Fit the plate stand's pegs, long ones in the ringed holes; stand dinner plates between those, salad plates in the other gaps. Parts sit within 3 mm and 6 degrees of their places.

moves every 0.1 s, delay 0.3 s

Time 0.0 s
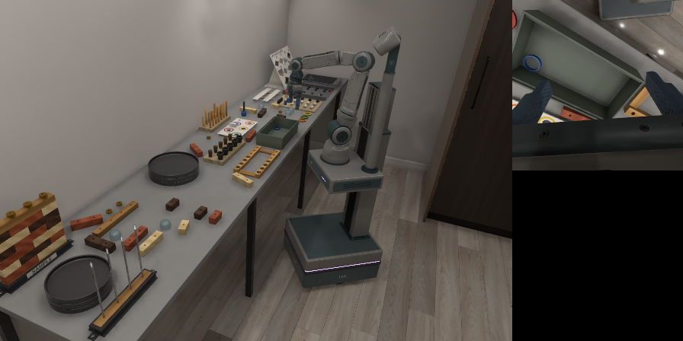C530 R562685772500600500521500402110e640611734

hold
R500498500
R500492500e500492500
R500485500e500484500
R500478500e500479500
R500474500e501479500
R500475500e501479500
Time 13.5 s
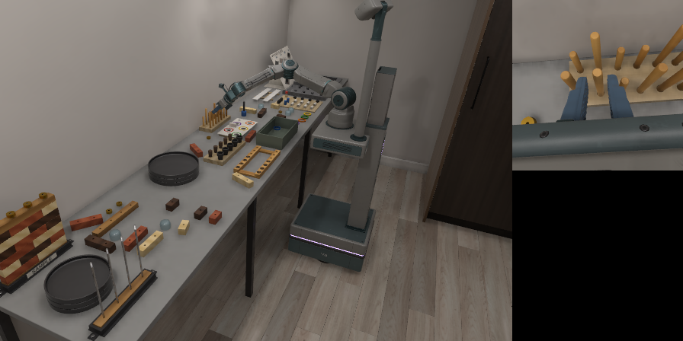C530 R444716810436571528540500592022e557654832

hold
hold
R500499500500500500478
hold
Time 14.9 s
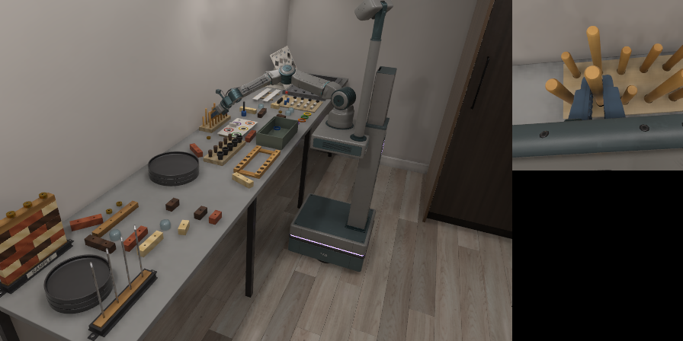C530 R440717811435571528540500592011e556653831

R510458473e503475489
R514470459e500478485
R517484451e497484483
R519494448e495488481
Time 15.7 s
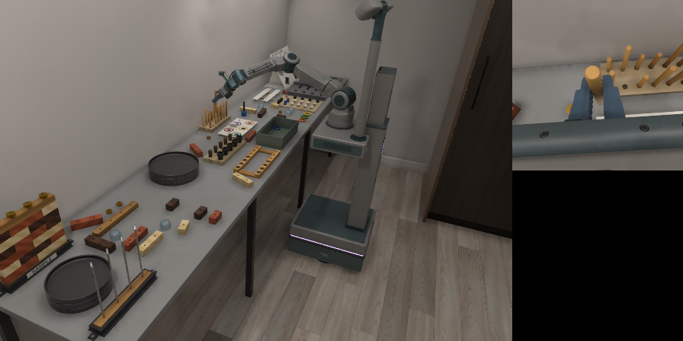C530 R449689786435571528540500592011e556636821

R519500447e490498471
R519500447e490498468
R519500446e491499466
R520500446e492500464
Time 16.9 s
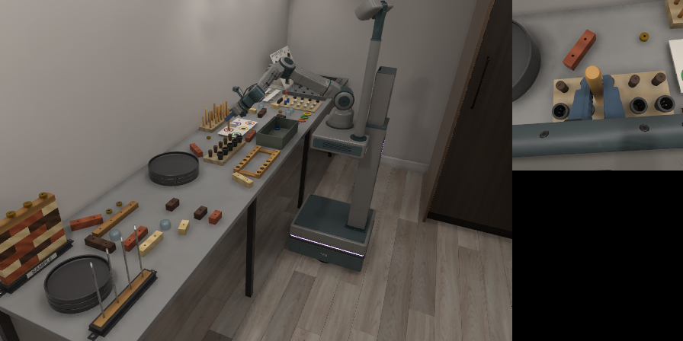C530 R471689718435571529540500592011e546635777

R519508449e505513454
R518518453e506517456
R513533463e503523465
R508545476e499529476
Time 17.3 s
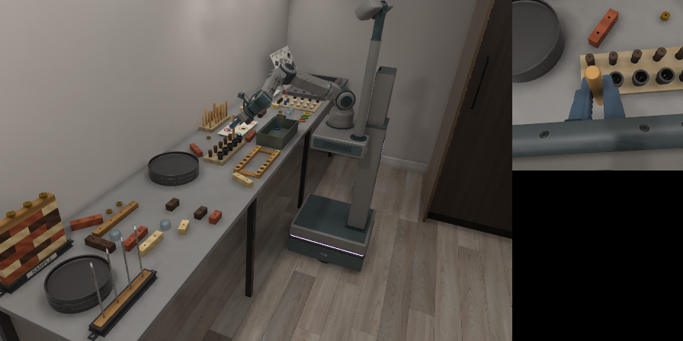C530 R479690695435571529540500592011e547639758

R504548489
R501543497
R500535500
R500528500
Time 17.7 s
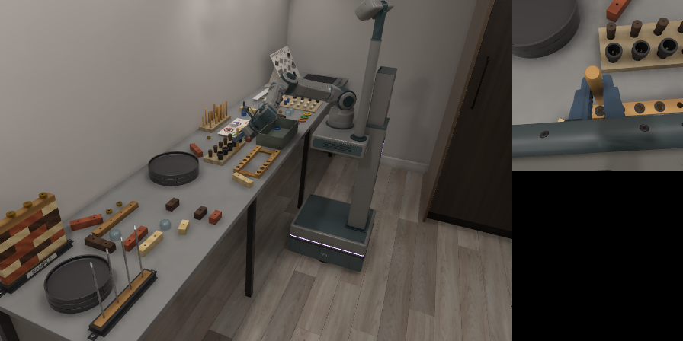C530 R483705681435571529540500592011e547650746

R501516500e498510499
Re498506501
hold
hold
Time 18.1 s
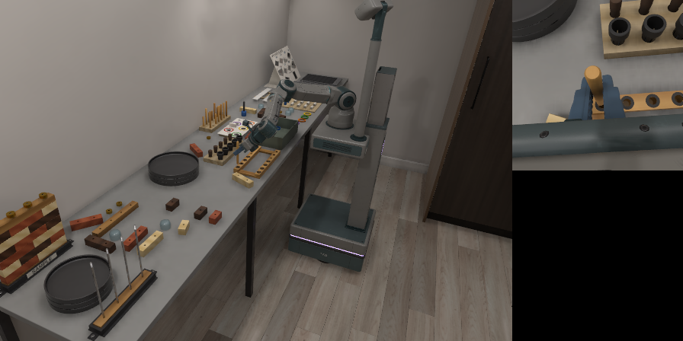C530 R483719680435571528540500592011e546655745

hold
hold
hold
R500499501
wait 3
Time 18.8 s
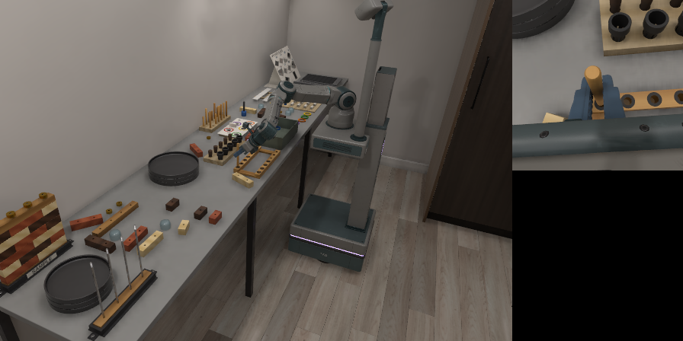C530 R483719680435571528540500592011e546656746

R500500500
R500502500
R501504500
R501506500
R500506500
R500506500
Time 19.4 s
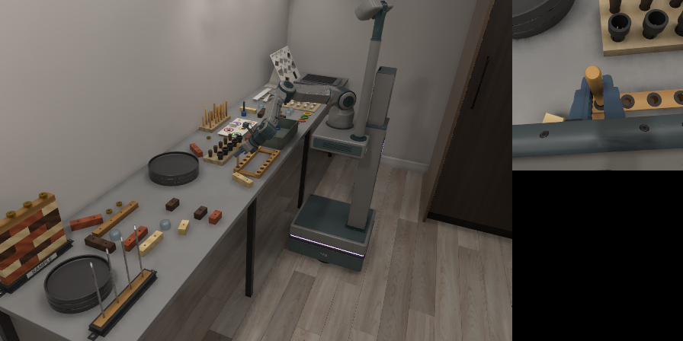C530 R483720681435571528540500592011e546656746

R500505500
R500506500
R500506500
R500506500
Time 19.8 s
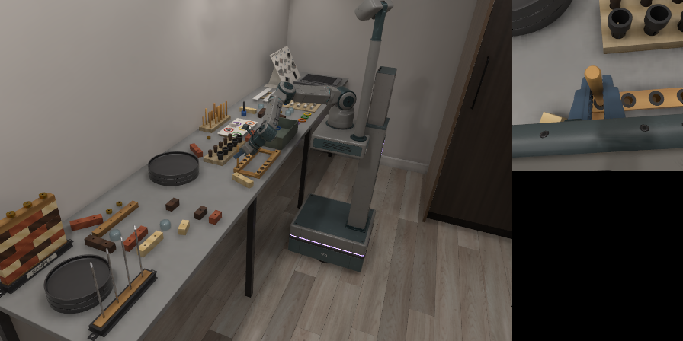C530 R484722680435571528540500592011e546657745

R501506500
R500506500
R500505500
R500504501
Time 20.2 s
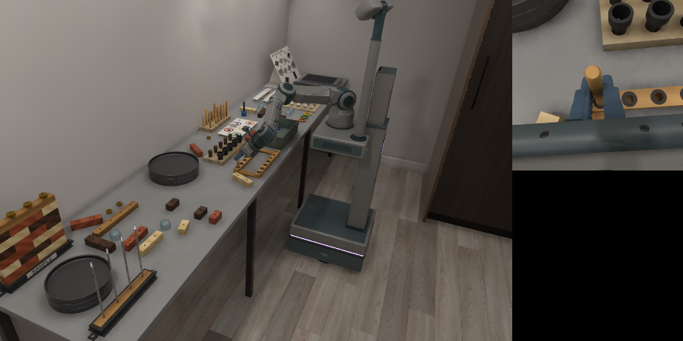C530 R483725680435571528540500592011e546659745

hold
hold
R500500500500500500500
hold
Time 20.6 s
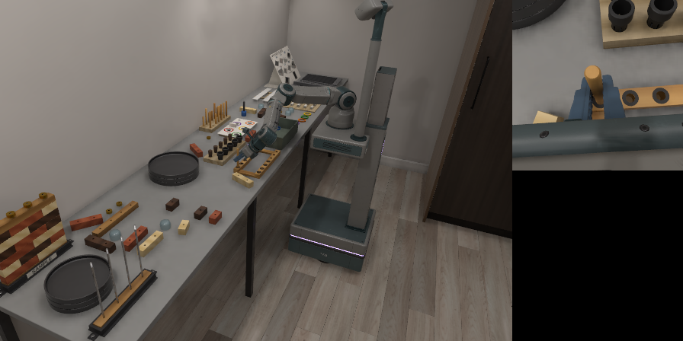C530 R484726680435570528540500592011e546659745

hold
hold
hold
R500500500500500500511
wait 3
R502493500
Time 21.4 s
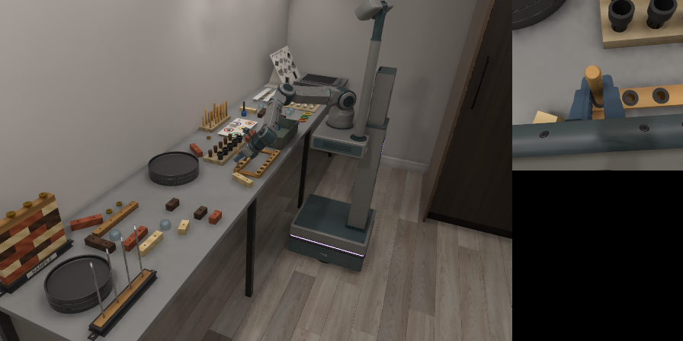C530 R484726680435570528540500592022e546659745

R507481498
R511467497
R515456496e504476502
R511455505e502475510
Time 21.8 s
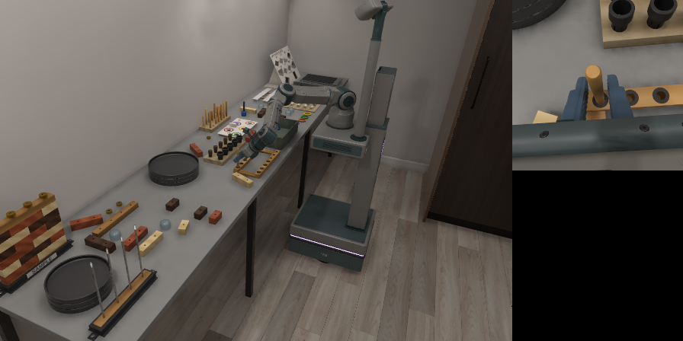C530 R484724680435570528540500592022e546657745

R502461521e498475523
R491474537
R484488546
R480498550e492490544
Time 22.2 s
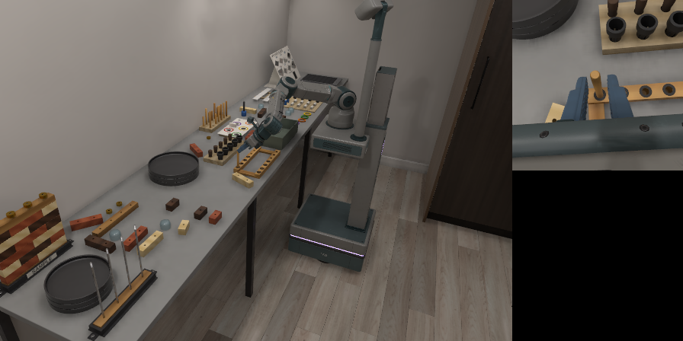C530 R489707681435570528540500592022e547646750

R479502551e493494544
R479501551e496494543
R479501550e498494541
R479501550e500495540
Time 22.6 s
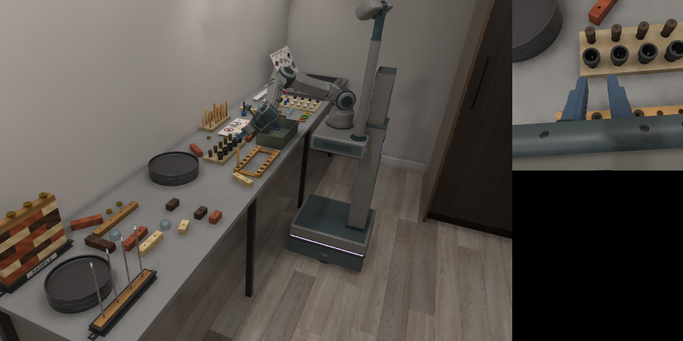C530 R483703700435570528540500592022e545641768

R479501551e502495540
R479500551e503497539
R479500550e504498537
R479501550e506498535
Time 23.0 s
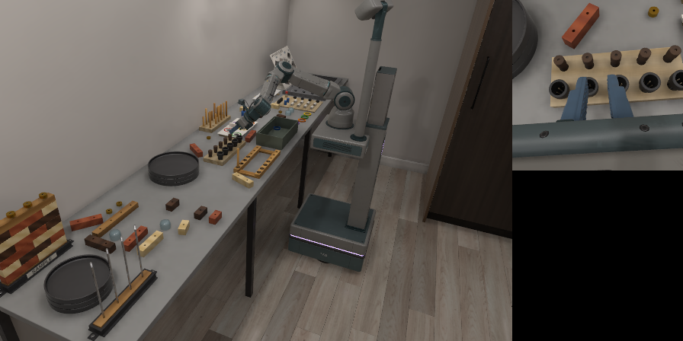C530 R474703722435570528540500592022e545638786

R480502551e507499534
R480501551e507501533
R479501551e508501531
R479501550e508502529
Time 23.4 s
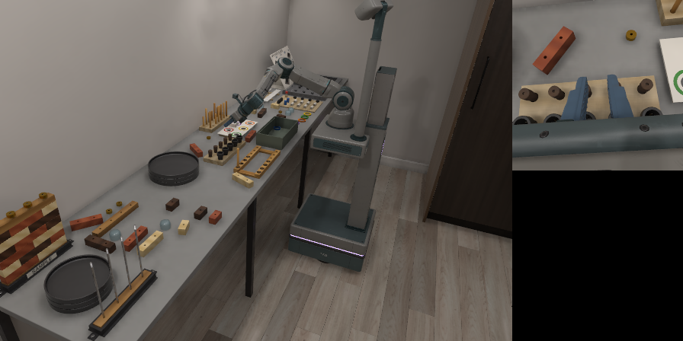C530 R466703743435570528540500592022e548637801

R479501550e508503527
R479501550e508505526
R479501551e508506524
R480501550e508506522
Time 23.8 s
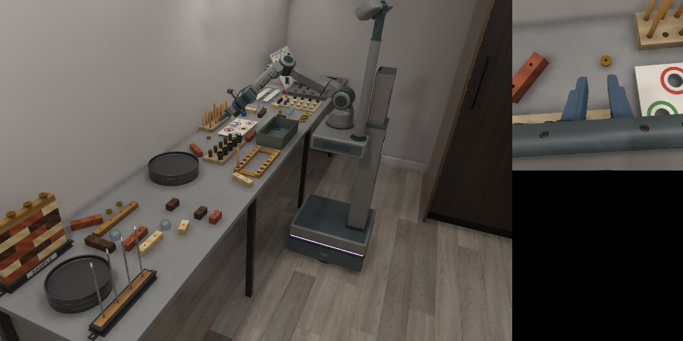C530 R458704765435570528540500592022e552638814

R480500549e506507519
R482500544e505507516
R486501535500500500500e503506511
R491500522e502505507
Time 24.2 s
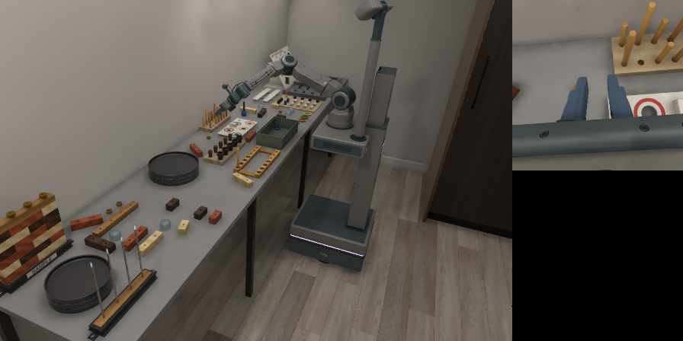C530 R450704787435570528540500592022e556641823

R496500509
hold
hold
hold
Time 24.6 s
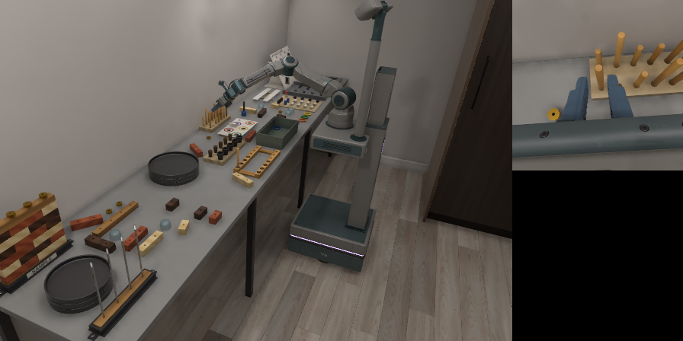C530 R445705800435571528540500592022e557643827

hold
hold
hold
R500500499
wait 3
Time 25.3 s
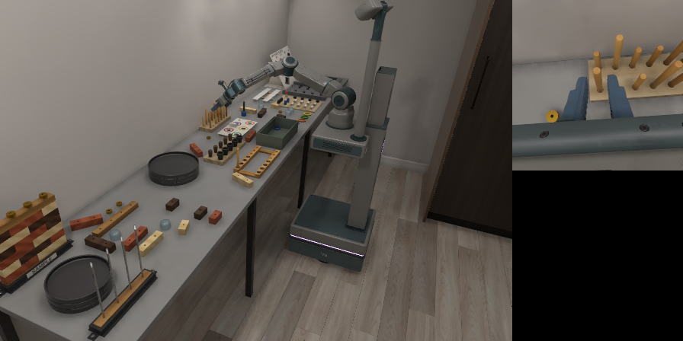C530 R445705799435570528540500592022e557643827

R495514503
R489529505
R484539506e486529494
R483539506e487530493
R487534506500500500500e490526494
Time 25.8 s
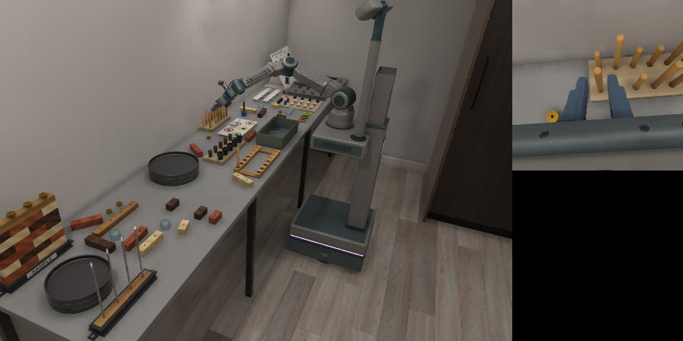C530 R444709800435571528540500592022e555646826

R491526504
R495514502
hold
hold
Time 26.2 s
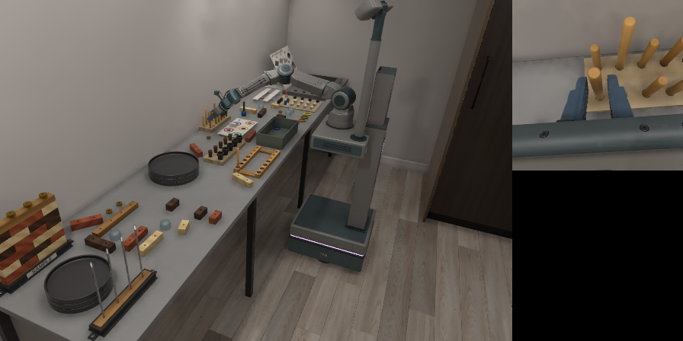C530 R438724803435571528540500592022e551657823

R501499500500500500478
hold
R500500500
hold
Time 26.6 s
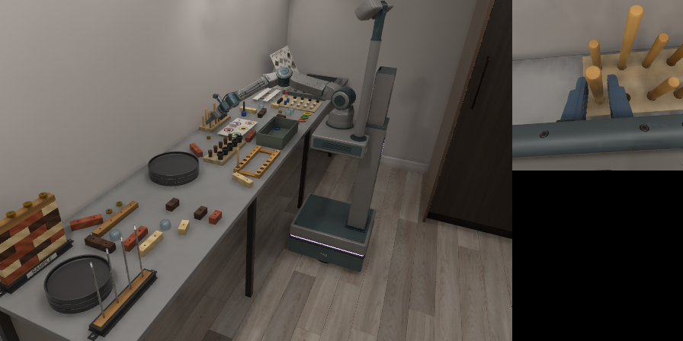C530 R437726803435571528540500592022e550658823

hold
hold
R500485500
R500468500e504483501
R501453500e505477501
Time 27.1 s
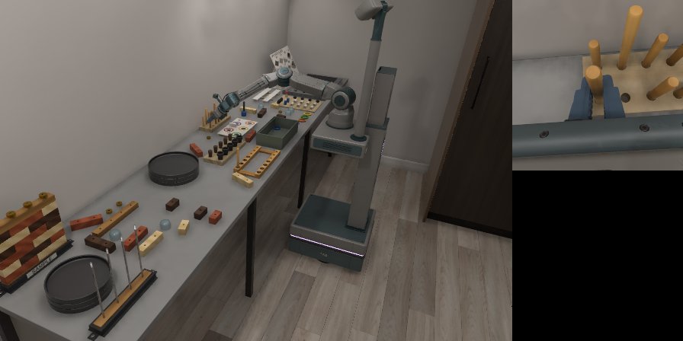C530 R437726803435571528540500592011e550658823

R501448499e507475500
R502445495e507472497
R506447488e507471494
R512456475e505474491
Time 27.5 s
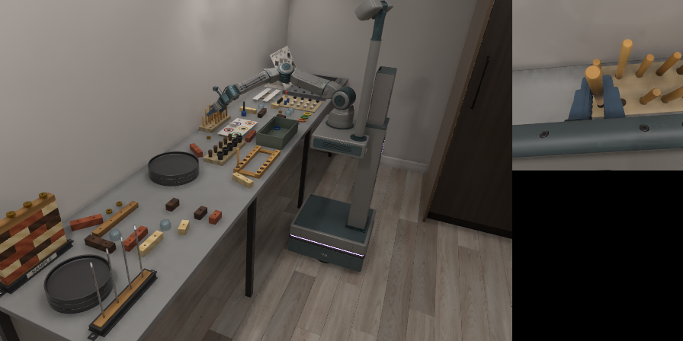C530 R437709803435571528540500592011e553649823

R518469462e504477488
R522483454e501482485
R524493451e499486483
R525499449e497490482
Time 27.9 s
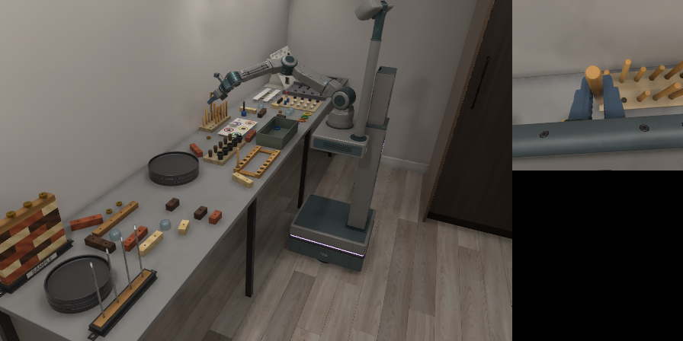C530 R441691793435571528540500592011e555638820

R525500449e496491480
R525500449e495493477
R524500449e495494475
R525500449e494495473
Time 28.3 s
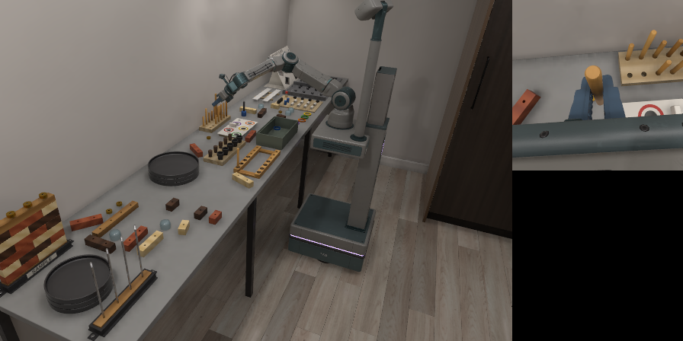C530 R451689771435571528540500592011e554633812

R525500449e494496472
R525500449e494498470
R524500449e495499468
R524500449e496499466
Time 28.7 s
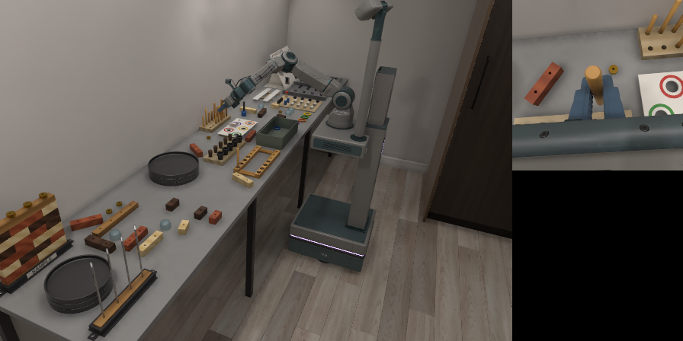C530 R461689750435571528540500592011e551631801

R525499450e496500464
R525499450e497502463
R525500449e498504462
R525500449e499505460
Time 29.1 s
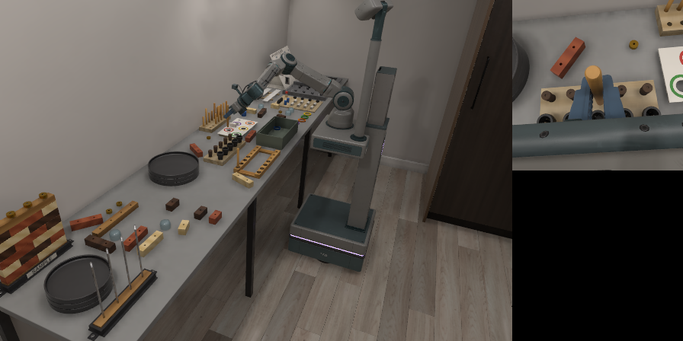C530 R470689728435571528540500592011e549630787

R525502450e501506459
R524509452e501510459
R521519455e500516461
R516533466e498521468
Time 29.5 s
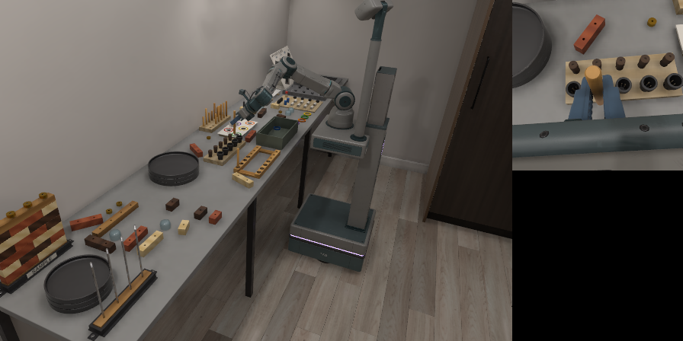C530 R480689706435571529540500592011e548632770

R511545478e496525477
R505547490e494525487
R502543496e494522493
R500536500e495519497
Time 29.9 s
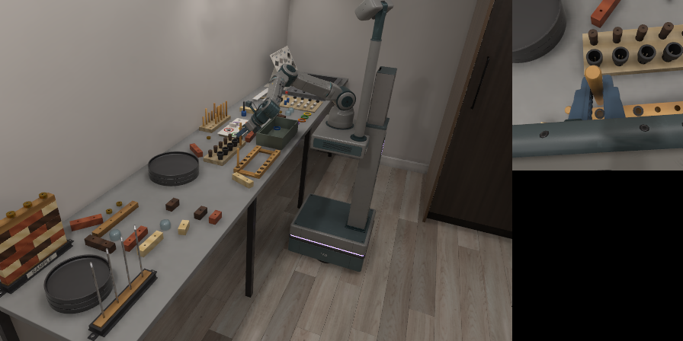C530 R487702691435571529540500592011e547641757

R500527501
R500515501
hold
hold
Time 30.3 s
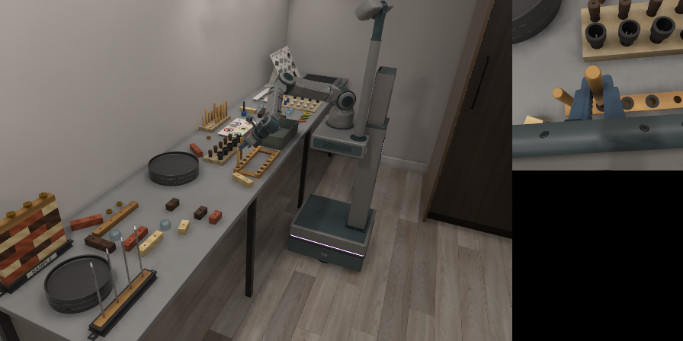C530 R487718690435571529540500592011e545649754

R500500500
hold
R502502501
R503503501
R502505501
R500506501
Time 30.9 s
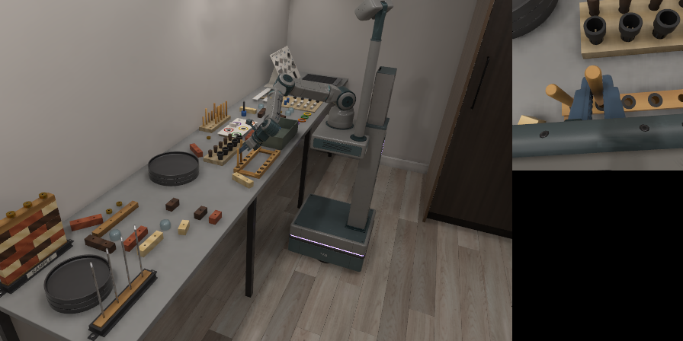C530 R487719690435571528540500592011e545649754

R500506501
R500505500
R501505500
R500506500
